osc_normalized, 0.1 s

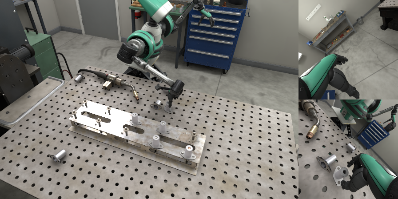R 364 -445 65, -5 -2 -100, -33 94 0, 31, tips 15 15 124, 15 78 126, 6 43 74, -10 40 66, -22 39 59. L 368 469 226, 0 0 -100, -100 0 0, 96, tips 15 12 123, 21 -106 124, 4 -106 125, -13 -107 122, -28 -104 102. Base. Camera 632 -1403 916, -30 70 -64, 92 39 0

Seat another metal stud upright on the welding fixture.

[-0.018, -0.010, -0.017, 0.000, 0.000, 0.000, 0.50, 0.000, 0.000, 0.000, 0.000, -0.010, 0.000, 0.000, 0.000, 0.000, 0.000, 0.000, 0.000, 0.000, 0.000, 0.000, 0.000, 0.000, 0.000, 0.000, 0.000, 0.000, -1.00, 0.000, 0.000, 0.000, 0.000, 0.000, 0.000, 0.000, 0.000, 0.000, 0.000, 0.000, 0.000, 0.000, 0.000, 0.000, 0.000, 0.000, 0.000]
